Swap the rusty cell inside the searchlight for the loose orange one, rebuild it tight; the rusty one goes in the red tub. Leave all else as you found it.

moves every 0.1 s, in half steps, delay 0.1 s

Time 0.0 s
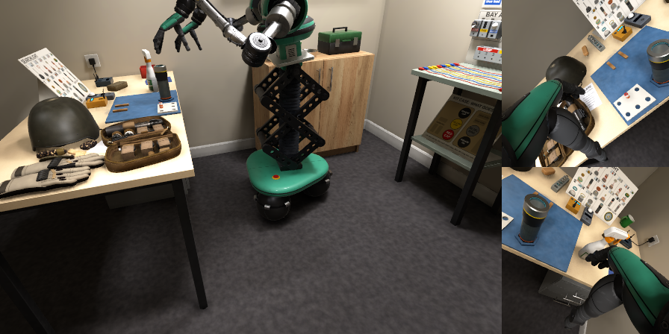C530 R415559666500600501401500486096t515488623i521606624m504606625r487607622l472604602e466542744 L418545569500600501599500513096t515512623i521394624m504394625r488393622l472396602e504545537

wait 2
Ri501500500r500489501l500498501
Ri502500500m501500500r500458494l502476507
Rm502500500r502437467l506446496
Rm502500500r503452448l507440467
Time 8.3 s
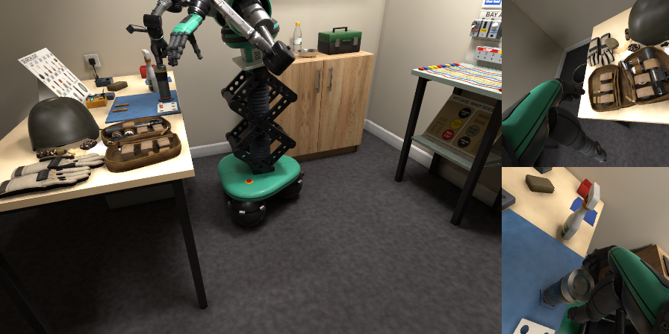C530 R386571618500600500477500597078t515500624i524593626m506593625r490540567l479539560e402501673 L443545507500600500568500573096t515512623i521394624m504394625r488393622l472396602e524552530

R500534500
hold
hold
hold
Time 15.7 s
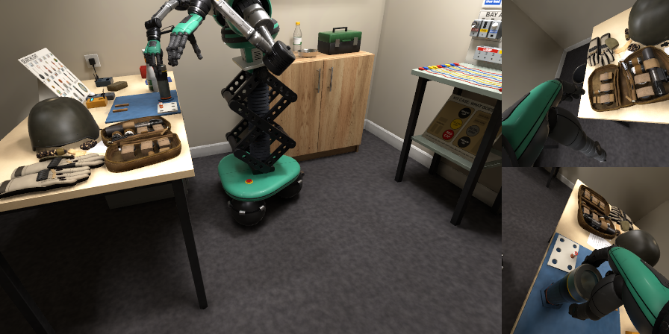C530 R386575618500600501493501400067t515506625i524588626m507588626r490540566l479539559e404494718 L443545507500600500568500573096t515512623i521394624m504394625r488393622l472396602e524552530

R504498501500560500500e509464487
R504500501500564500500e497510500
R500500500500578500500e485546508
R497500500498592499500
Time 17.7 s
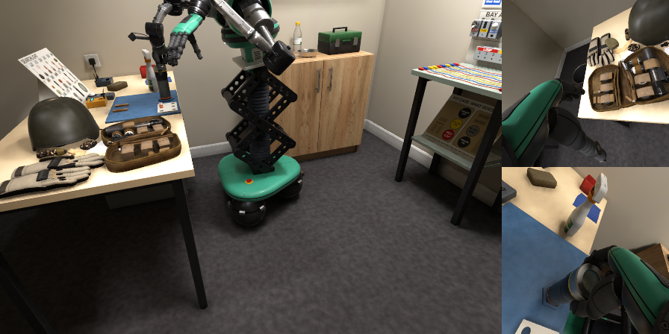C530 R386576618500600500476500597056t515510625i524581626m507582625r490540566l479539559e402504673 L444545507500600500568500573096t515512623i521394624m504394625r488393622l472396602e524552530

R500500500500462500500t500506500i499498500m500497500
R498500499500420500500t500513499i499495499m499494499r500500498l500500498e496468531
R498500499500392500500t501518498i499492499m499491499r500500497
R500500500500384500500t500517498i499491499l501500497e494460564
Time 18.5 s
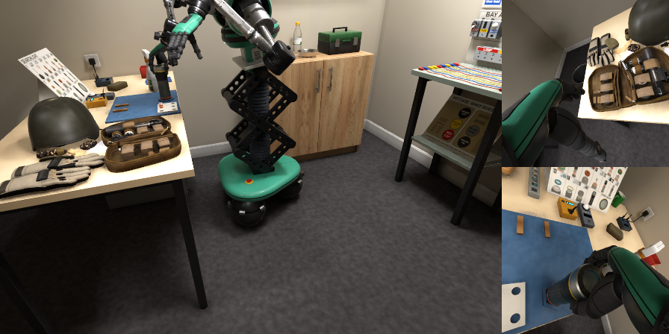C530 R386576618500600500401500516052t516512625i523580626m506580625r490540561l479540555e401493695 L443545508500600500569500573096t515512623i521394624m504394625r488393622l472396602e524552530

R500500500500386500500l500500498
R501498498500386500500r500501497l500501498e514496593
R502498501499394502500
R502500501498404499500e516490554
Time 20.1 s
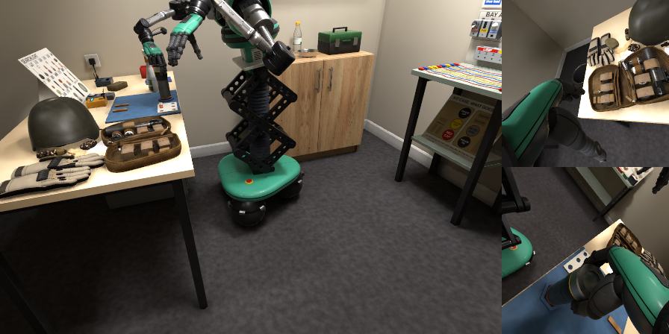C530 R386576618500600499574500433052t514512624i524579626m506580626r490542556l478542551e398515704 L443545507500600500568500573096t515512623i521394624m504394625r488393622l472396602e524551530

R500500500502384501500
R500500500503384503500e505500385
R501500498503384503500
R500500500503384503500e518486404
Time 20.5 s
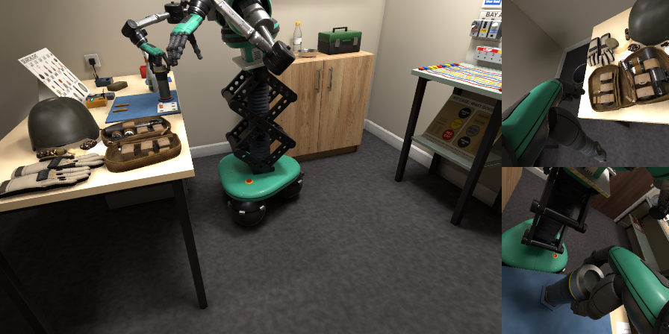C530 R386576618500600499600500506052t514512624i524579626m506580626r490542556l478542551e398516683 L443545507500600500568500573096t515512623i521394624m504394625r488393622l472396602e524552530

R500500500503384503500t500516498i499492499r500501499
R500500500503414503500t500507499i500496499m500496499
R501498498503456503500t499500500i500501500m500501500r500499500
R500496500t499499500r500499500
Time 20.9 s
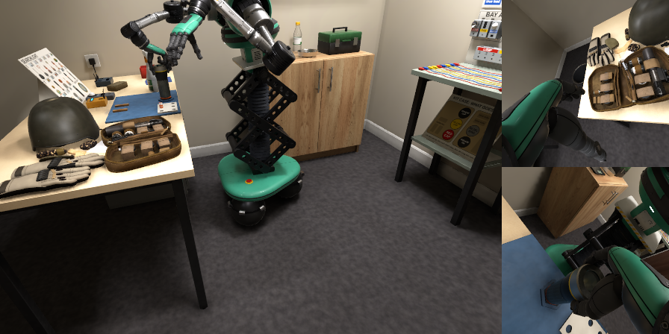C530 R386575618502600499575499567054t515511624i524580625m506580625r490543556l478542551e401514673 L443545507500600500568500573096t515512623i521394624m504394625r488393622l472396602e524552530

R500492500502496504500t499499500i500502500m500502500
R500490500t499499500i500502500m500502500
Rt500497500i500504500m500504500
Rt500495500i500505500m500505500r500499502l501498502
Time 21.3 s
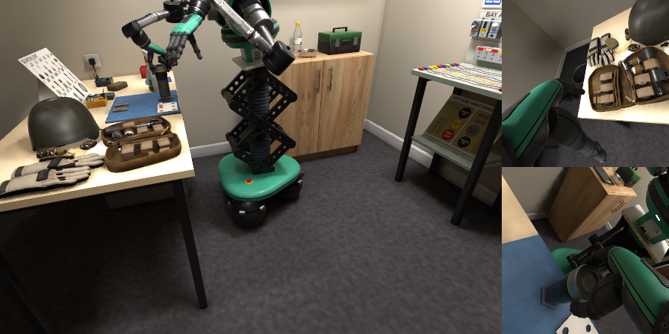C530 R386574618500600500572500569058t515509624i524583626m506583625r490542556l478542551e401513673 L443545507500600500568500573096t515512623i521394624m504394625r488393622l472396602e524552530

R499500502t500497500r500499506l500499503
Rr500499505l500498506
hold
Rr500500502l500500503
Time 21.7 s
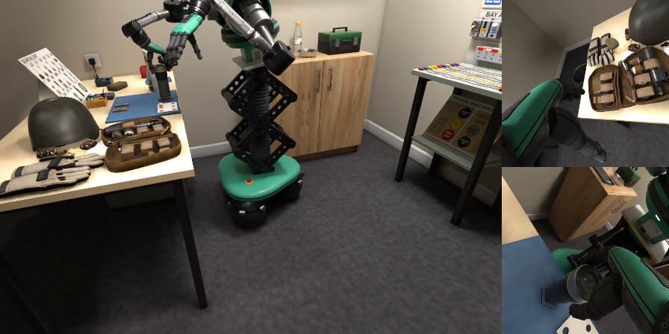C530 R386574618500600500572500569066t515506624i524587625m506587625r490540561l478540556e401513673 L443545507500600500568500573096t515512623i521394624m504394625r488393622l472396602e524552530

R500500500500532500500r500500502l501500502
R497500500500576500500t500501500r500500502e490508536
R495500503498606499500r500500502
R496498502498616499500r500500502l500500501e483506583
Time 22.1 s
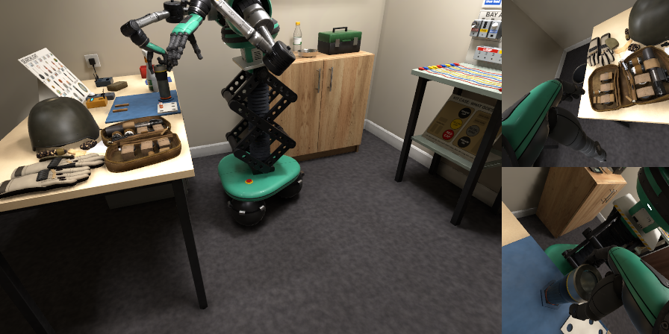C530 R386574618499600500591501542066t515506624i524587625m506587625r490540564l479539559e399515679 L444545507500600500568500573096t515512623i521394624m504394625r488393622l472396602e524552530

R499498502498618499500r500500502
R502496501498618499500e491496610
R502498501497616497500
R499498502498616499500e507484613
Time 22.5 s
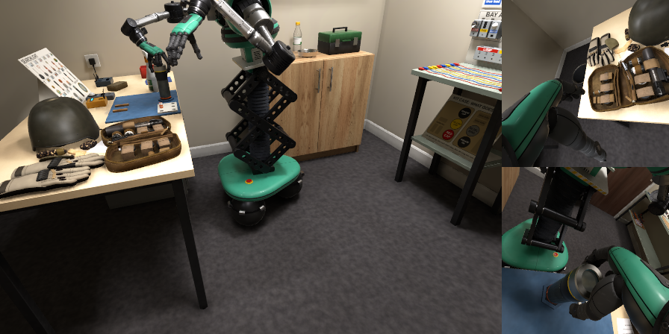C530 R386574618499600501593501464065t515506624i524587625m506587625r490540566l478539560e398514699 L443545507500600500569500573096t515512623i521394624m504394625r488393622l472396602e524552530

R499498502498618499500
R500498500497618500500e522460596
R503496500496608499500
R503496500497594500500e521434543
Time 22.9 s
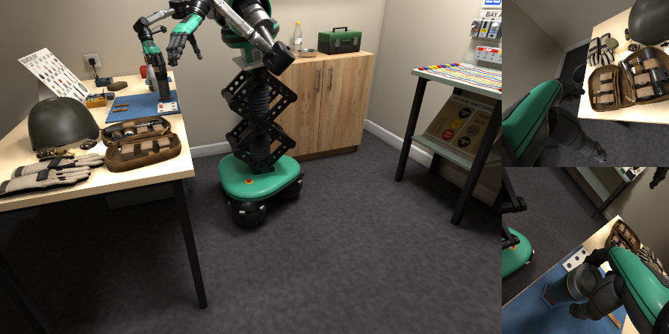C530 R385574618500600501539501408065t515506624i524587625m506587625r490540566l478539560e401508717 L443545507500600500568500573096t515512623i521394624m504394625r488393622l472396602e524552530

R501498498497584500500e519414514
R501498498497576500500
R503498500498568499500e516430488
R504500501501564498500e507472495
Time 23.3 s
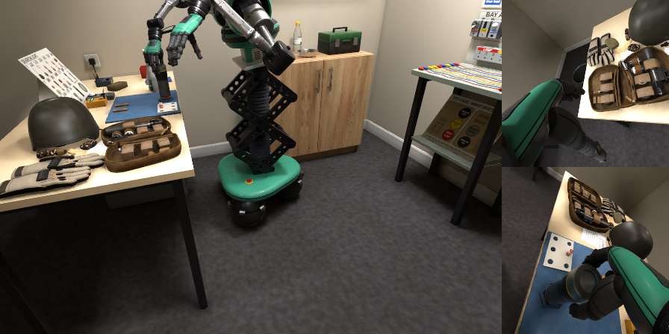C530 R385574618500600500483500402065t515506624i524587625m506587625r490540566l478539560e405492718 L443545507500600500568500573096t515512623i521394624m504394625r488393622l472396602e524552530

R502500501501568498500e497508500
R500500500500578500500
R498500499499586502500
R500498497499598502500e485500450
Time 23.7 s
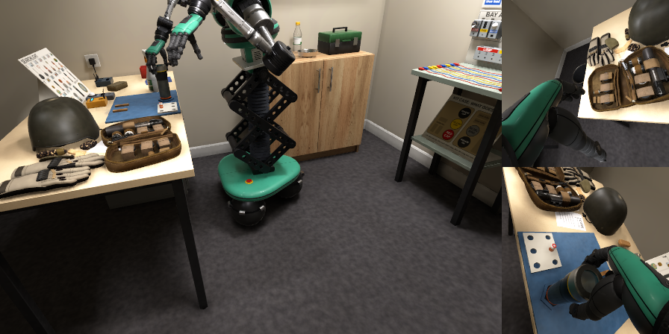C530 R386574619501600501438501422065t515506624i524587625m506587625r490540566l478539560e404493716 L443545508500600500568500573096t515512623i521394624m504394625r488393622l472396602e524552530

R498498499500608500500
R501500498500614500500e485498402
R500502500501618498500
R500500500503618500500e494506391
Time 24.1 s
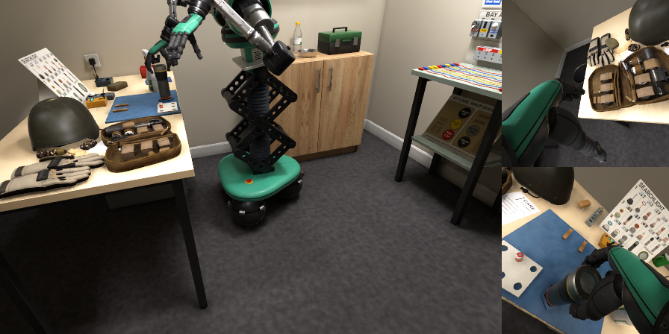C530 R386574618500600499401500484065t515506624i524587625m506587625r490540566l478539560e401493699 L443545507500600500568500573096t515512623i521394624m504394625r488393622l472396602e524552530

R502500501504618498500
R503500500501616498500
R504502501501618498500t500501500i500499500m500499500e505534419
R502502501503618497500t500505500i500495500m500495500
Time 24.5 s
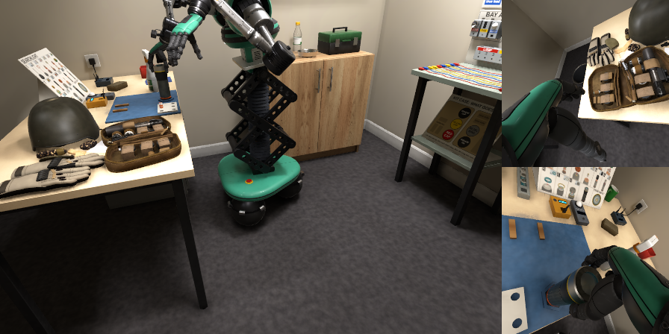C530 R385574618499600499420500560065t515506624i524587625m506587625r490540566l478539560e401499682 L443545507500600500568500573096t515512623i521394624m504394625r488393622l472396602e524552530

R503500500503616497500e513522434
R503504500501584496500t500505500i500495500m500495500
R501506498t501499500i500495500m500495500e507500480
R502508501i500495500m500499500
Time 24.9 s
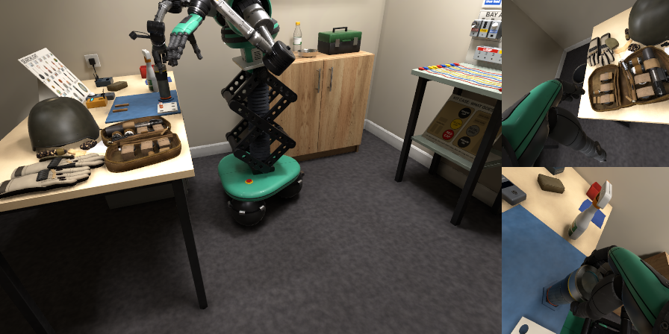C530 R385575618500600500475500597056t515511624i524581625m506582626r490540566l478539560e402502673 L443545507500600500568500573096t515512623i521394624m504394625r488393622l472396602e524552530

R502504501500498500500t500503500i499499500m500499500
R503502500500496500500t500510500i499497500m500496499r500500498l501500499
R501502498500496500500t501517498i499494499m500493498r500500497l501500497
R500502500500466500500t501518498i499491499m500492498
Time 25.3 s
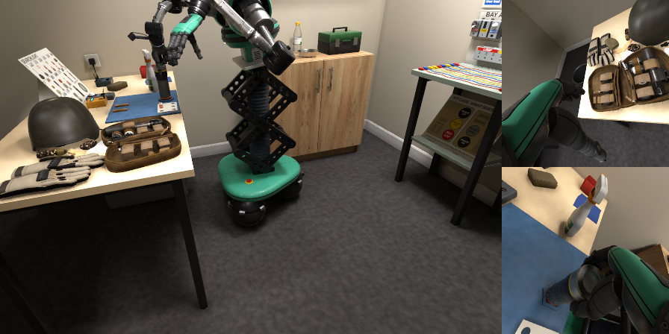C530 R386575618500600500474500597054t515511625i524580626m506580625r490540565l479539559e402502672 L443545507500600500568500573096t515512623i521394624m504394625r488393622l472396602e524552530

R500500500500424500500t500518498i499489499m500490498r500500497l501500497
R500500500499394502500r500500497
R500500500499386502500l500500498
R500500500500384500500r500500497l500500498
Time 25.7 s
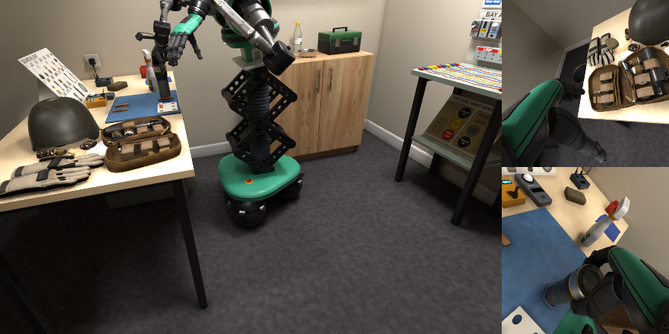C530 R386575618500600500429500571052t516512624i524579626m506580625r490540561l479539555e401496681 L444545507500600500569500573096t515512623i521394624m504394625r488393622l472396602e524552530

R500500500502384501500e497474582
R500500500500386503500r500501497l500501498
R500500500499386502500e504486602
R499500502500386500500e509490601
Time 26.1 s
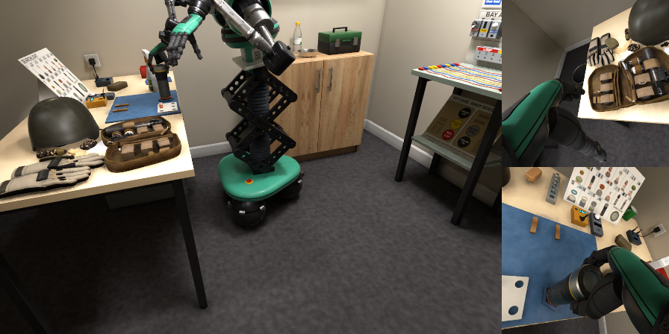C530 R386575618500600500400500499052t515512624i524579626m506579625r490541558l479540553e401492699 L444545507500600500568500573096t515512623i521394624m504394625r488393622l472396602e524552530

R500500503500386500500i499491499r500501499l500501498
R502498501499392502500e517498581
R500500503497402500500
R499500502498412499500r499501499
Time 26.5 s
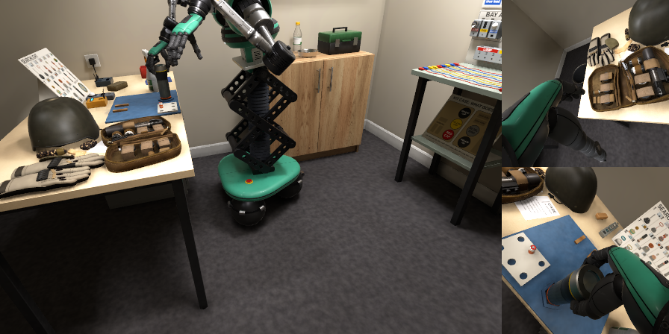C530 R386575618500600501429500429052t515512624i524579626m506580625r490542557l478541551e404491715 L443545507500600500568500573096t515512623i521394624m504394625r488393622l472396602e524552530

R497500500498424499500
R497498500497432500500
R496498502499436502500e490546520
R496500502500434500500
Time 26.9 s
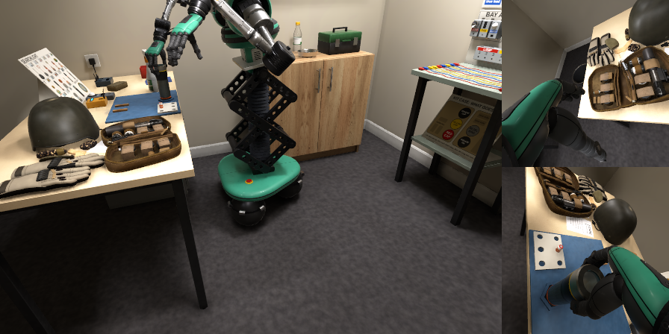C530 R386575618500600500475500403052t515512624i524579626m506580625r490542556l478541551e404494718 L443545507500600500568500573096t515512623i521394624m504394625r488393622l472396602e524552530

R496500502500428500500
R497500500498422499500
R497500500498412499500
R497500500500398500500t498518497m500492498r500501499e481552446
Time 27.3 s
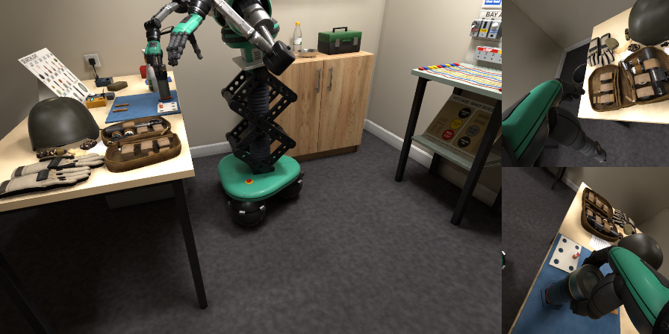C530 R386575618500600500525500403052t516512625i524579626m506580625r490542556l478541551e401509717 L444545507500600500568500573096t515512623i521394624m504394625r488393622l472396602e524552530

R499500502500388500500
R500500500500384500500e482524399
R498500499501384498500
R498500499502384501500e497506383
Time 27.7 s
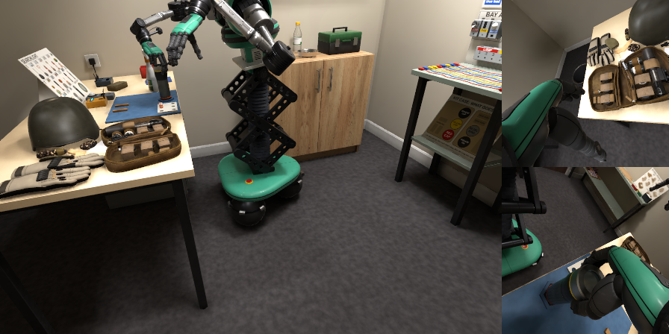C530 R386575618500600499585500448052t515512624i524579626m506580625r490543556l478541551e397515700 L443545507500600500568500573096t515512623i521394624m504394625r488393622l472396602e524552530

R500500500502384501500
R500500500503384503500e513496394
R498500499503384503500
R498500499503386503500t500516498e519486418
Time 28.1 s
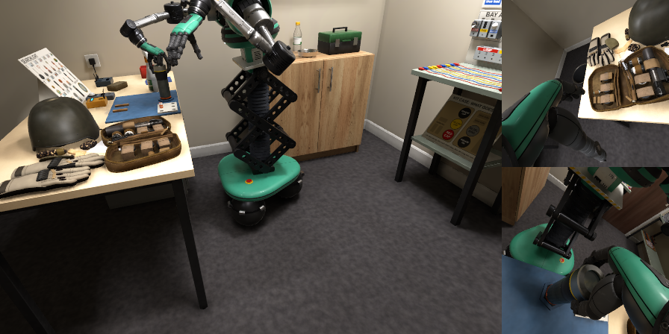C530 R386575618500600499597500525052t515513624i524579626m506580625r490543556l478541551e399515679 L443545508500600500568500573096t515512623i521394624m504394625r488393622l472396602e524552530

R498500499503412503500t500508499i500495499m500496499
R498498499503454503500t500499500i500500501m500500501
R500496500502484501500i500501500m500501500
R500492500502496501500t499499500i500501500m500501500
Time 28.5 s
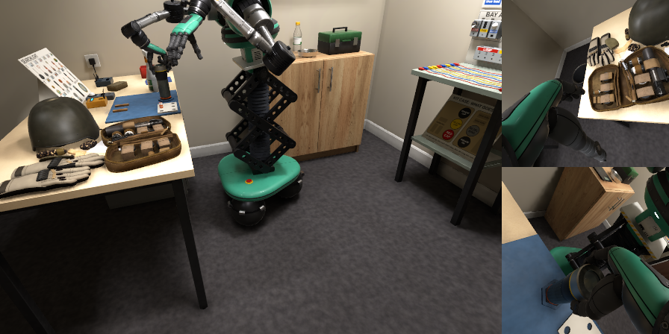C530 R386575618500600499573500568055t515511624i524581626m505581626r490543556l478541551e401513673 L444545507500600500568500573096t515512623i521394624m504394625r488393622l472396602e524552530

R500492500t499498500i500502500m500502500
Rt500497500i500503500m500503500
Rt500495500i499506500m500506500r500499502l500499501
Rt500497500i499504500m501504500r500498506l500498505
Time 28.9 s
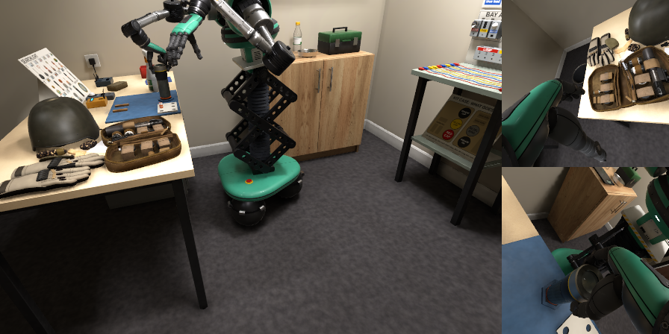C530 R386574618500600500572500569060t515509624i524584626m505584626r490543556l478541551e401513673 L443545507500600500568500573096t515512623i521394624m504394625r488393622l472396602e524552530

Rr500499504l500499504
R500498500500510500500r500499503l500500504
R500498500500548500500r500498504l501499504
R500500500500590500500l501499504e487506548
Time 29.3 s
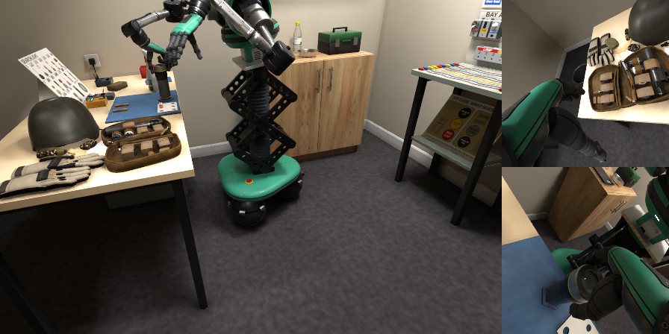C530 R386574618500600500576500565066t515506624i523587626m506588626r490541561l478540556e401514674 L443545507500600500568500573096t515512623i521394624m504394625r488393622l472396602e524552530

R499500502500612500500r500499503
R499498502498616499500r500500502
R500498503498618499500e487504606
R500498503498618499500r500501501
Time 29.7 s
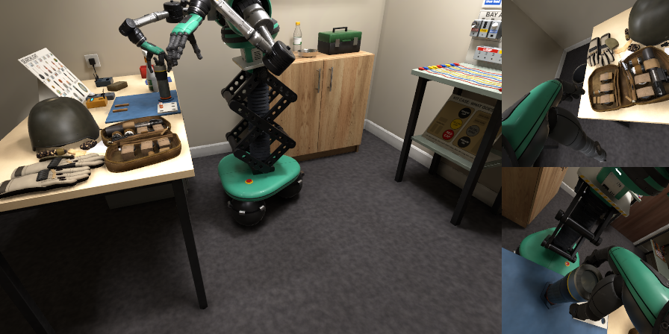C530 R386574618499600500600501496066t515506624i523587626m506588626r490539565l479539559e398515690 L443545507500600500569500573096t515512623i521394624m504394625r488393622l472396602e524552530

R500496500498618499500e503488615
R500498500497618497500
R500498500496618499500e518470604
R500498503497614500500
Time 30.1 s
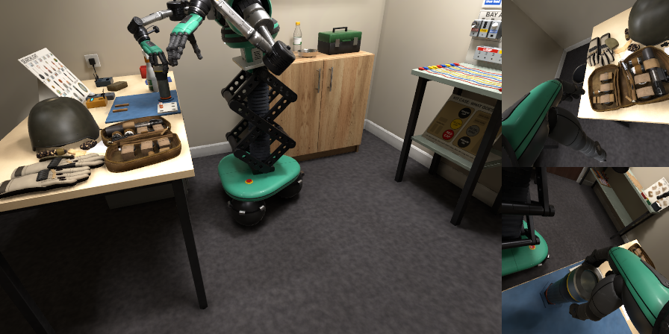C530 R386574618500600501566501425066t515506624i523587626m506588626r490540566l479539559e399512712 L443545507500600500569500573096t515512623i521394624m504394625r488393622l472396602e524552530

R502496501497602500500e522440560
R501498498497590500500e520426531
R501498498497582500500
R503498500498574499500
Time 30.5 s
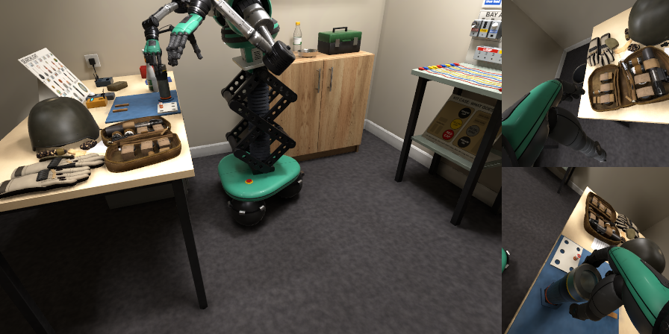C530 R385574618500600501503501400066t515506624i523587626m506588626r490540566l479539559e403498719 L444545508500600500568500573096t515512623i521394624m504394625r488393622l472396602e524552530

R504498501498566499500e513444488
R504500501498564499500e504484495
R502500501500572500500
R498500499500582500500
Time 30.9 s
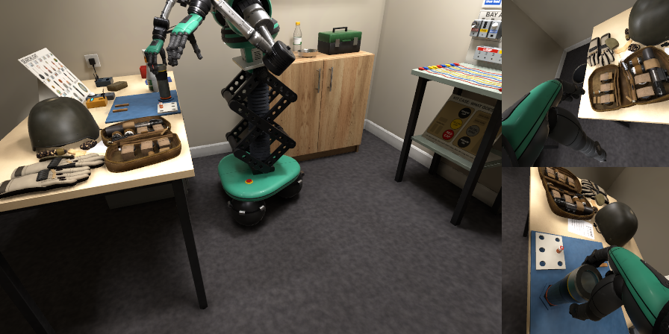C530 R386574618500600500457500410066t515506624i523587626m506588626r490540566l479539559e405492718 L444545507500600500568500573096t515512623i521394624m504394625r488393622l472396602e524552530

R497498497500590500500
R500500497500600500500
R500500500500610500500e485498415
R501500498500616500500
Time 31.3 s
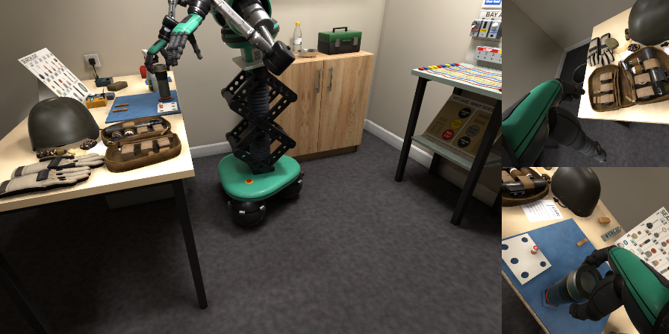C530 R386574618500600499411500454066t515506624i523587626m506588626r490540566l479539559e402493707 L443545507500600500568500573096t515512623i521394624m504394625r488393622l472396602e524552530

R500498500503618500500
R502500501503618500500e495518394
R502500501501618498500
R503502500501618498500e504528410
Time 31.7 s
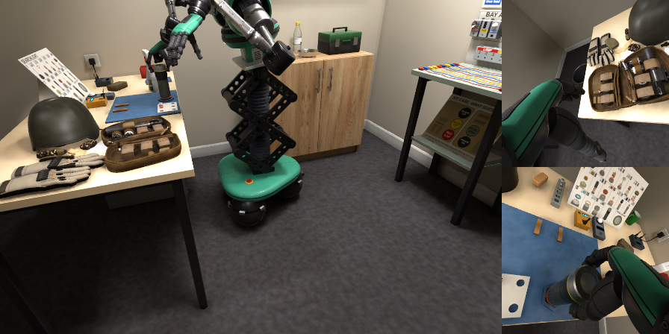C530 R385574618499600499405500532066t515506624i523587626m506588626r490540566l479539559e400495688 L443545507500600500568500573096t515512623i521394624m504394625r488393622l472396602e524552530

R503500500503616497500t500504500i500499499m500497499
R503500500503616497500t500506500i500497499m500495499e508534433
R503502500501606496500i500496500m500495500e512518441
R502506501501566498500t501500500i500494500m500495500
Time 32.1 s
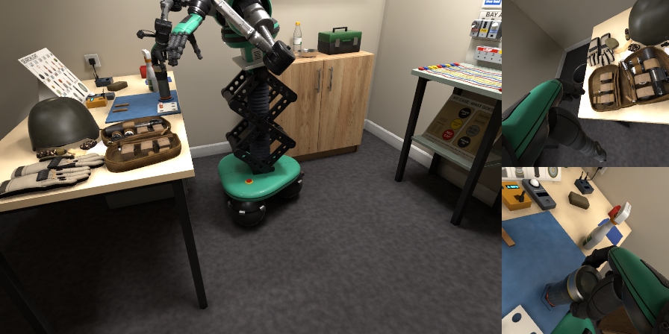C530 R386574618500600500457500590059t514510624i523585625m506584625r490540566l479539559e402501674 L443545507500600500568500573096t515512623i521394624m504394625r488393622l472396602e524552530

R500508500i500495500m500495500
Ri500495500m500500501
Rt500504500i500499500m500499500
R500502500498496499500t500512500i500496500m500496499r500500498l500500499
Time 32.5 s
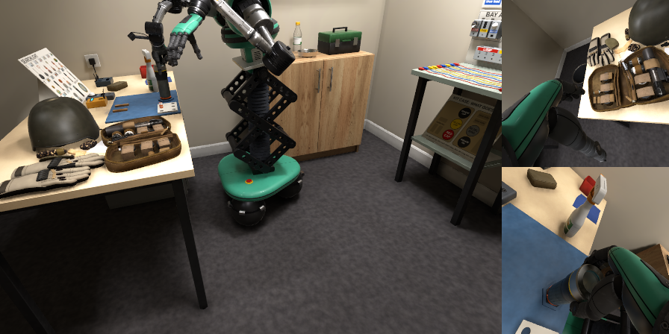C530 R386575618500600500476500597056t515509624i524580625m506581626r490540566l479539559e402502672 L443545508500600500568500573096t515512623i521394624m504394625r488393622l472396602e524552530

R500502500500486500500t501518498i499493499m500492498r500500497l501500497
R500500500500450500500t501518498i499491499e500476518
R500500500500410500500t500518498i499489499m500491499r500500497l501501497
R500500500500388500500r500500497
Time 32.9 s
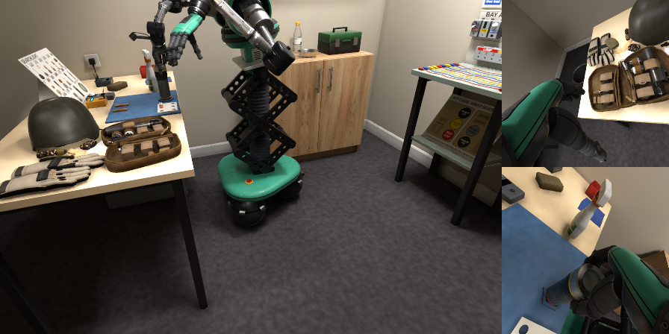C530 R386575618500600500455500589053t516512624i523580625m506580625r490540563l479539556e402498676 L443545507500600500569500573096t515512623i521394624m504394625r488393622l472396602e524552530

R500500500499384502500r500500497l500500498
R500500500499384502500m500491498r500500497l500500498
R500500500500386500500
R500500500500386500500r500501497l500501498e502482595
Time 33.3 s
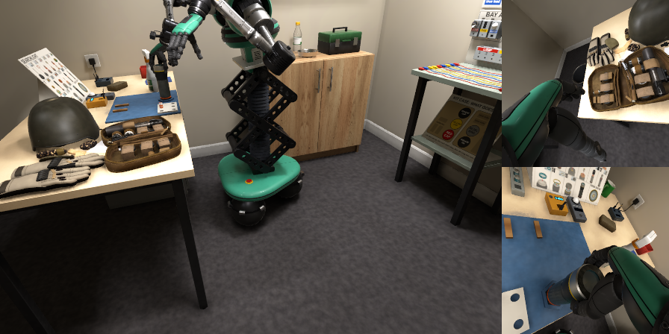C530 R386575618500600500404500529052t515512624i523580625m506579625r490540559l479540554e401493691 L443545507500600500569500573096t515512623i521394624m504394625r488393622l472396602e524552530

R500500500500386500500
R502500501499384502500e512494598
R502500501499388502500r500501499l500501499
R500498500499398502500
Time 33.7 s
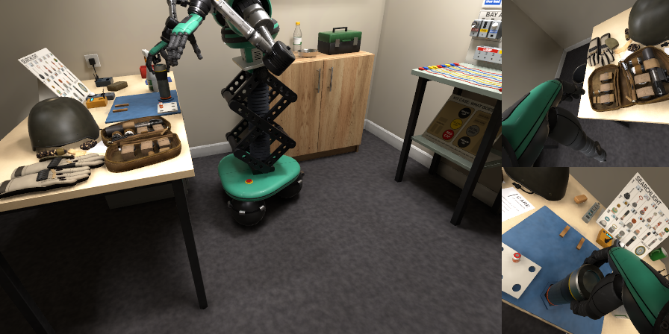C530 R386575618500600501412500452052t515512624i523580625m506579625r490541557l478541552e403491710 L443545507500600500568500573096t515512623i521394624m504394625r488393622l472396602e524552530

R499500502498408499500e514494547
R499500502498418499500r499501499
R497498500498428499500
R497498500500436500500
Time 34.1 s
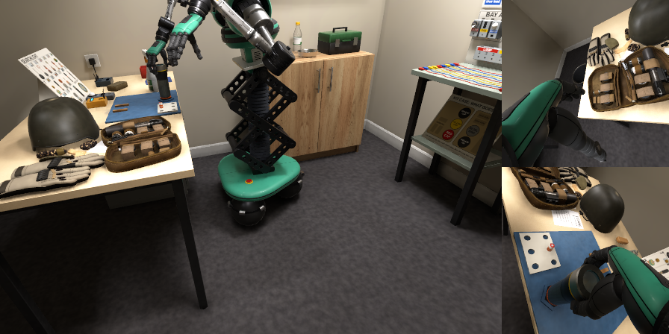C530 R386575618500600501458501409052t515512624i523580625m506579625r490542556l478542551e405490717 L443545507500600500568500573096t515512623i521394624m504394625r488393622l472396602e524552530

R497500500499438502500e491540513
R497500500499434502500
R499498502499426502500
R499500502500418500500e482574490
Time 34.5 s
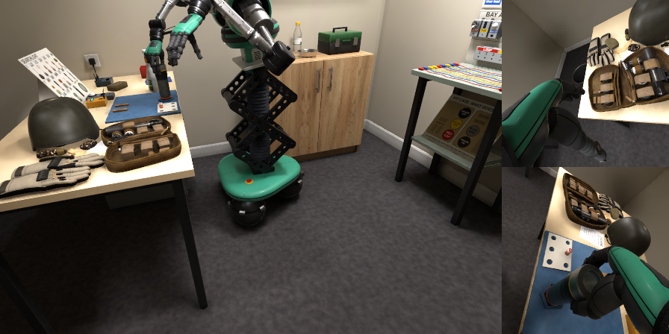C530 R386575618500600501501501400052t515512624i524580625m506579625r490542556l478542551e403501719 L444545507500600500568500573096t515512623i521394624m504394625r488393622l472396602e524552530

R499500502500404500500
R498500499500392500500e477552432
R500500500500386500500
R500500500500384500500e483524395
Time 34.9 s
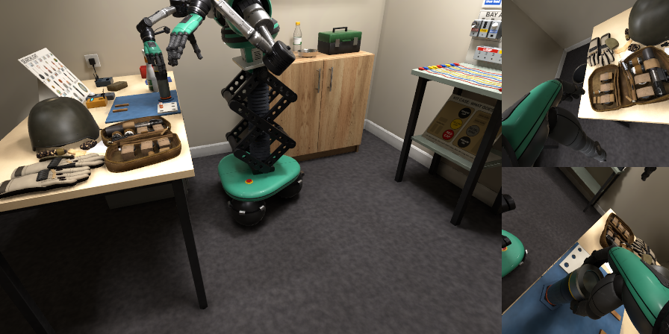C530 R386575618499600500563500423052t515512624i524580625m506579625r490542556l478542551e399512708 L443545507500600500568500573096t515512623i521394624m504394625r488393622l472396602e524552530

R500500500503382500500
R500500500502382501500e500506382
R501500498502384501500
R502500501503384503500e515496396
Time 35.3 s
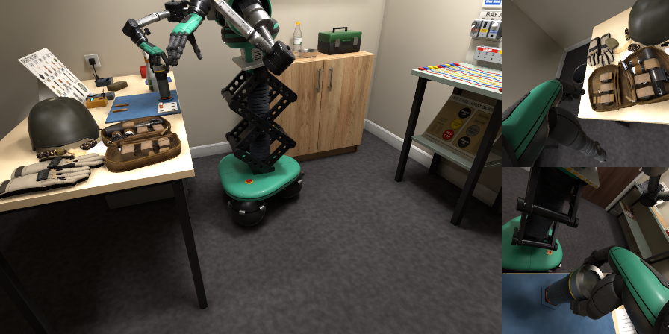C530 R386575618500600498600500492052t515512624i524580625m506579625r490542556l478542551e398514687 L443545507500600500568500573096t515512623i521394624m504394625r488393622l472396602e524552530

R502500501503382503500
R500500500503388503500e519486426
R500494500503424503500
R500488500503466503500
